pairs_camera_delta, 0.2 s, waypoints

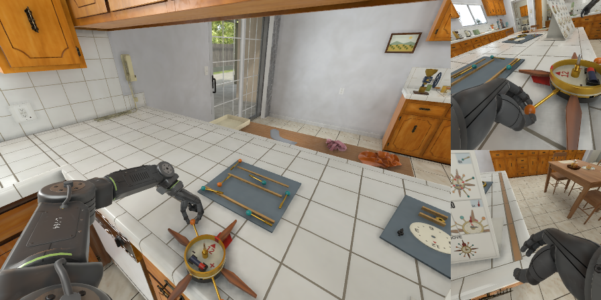R 669 533 -16, -42 48 77, 90 12 41, 32, tips 13 17 104, 20 61 105, 5 62 106, -8 34 55, -18 32 50. L -117 252 673, 7 100 -2, -98 7 -17, 15, tips 13 -25 104, 20 -53 106, 4 -53 105, -8 -34 49, -17 -32 46. Base. Head 37 29. Camera 574, 0 -88 -48

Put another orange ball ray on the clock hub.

R: position x=+0 y=+0 z=+0 rotation rx=+0.1 ry=+0.0 rz=+0.1 grip=+1 thumb thumb_x=+0 thumb_y=+0 thumb_z=+0 index index_x=+0 index_y=+0 index_z=+0 ring ring_x=+0 ring_y=+0 ring_z=+0 little little_x=+0 little_y=+0 little_z=+0 | L: position x=+3 y=+3 z=-6 rotation rx=-0.1 ry=+0.0 rz=+0.0 grip=-14 thumb thumb_x=+1 thumb_y=-15 thumb_z=-5 index index_x=-1 index_y=+9 index_z=-3 middle middle_x=+0 middle_y=+7 middle_z=-3 ring ring_x=+0 ring_y=+1 ring_z=+0 little little_x=+0 little_y=+0 little_z=-1 | base forward=+0 left=+0 turn_left=+0.0 | head pan=-0.1 tilt=+0.0
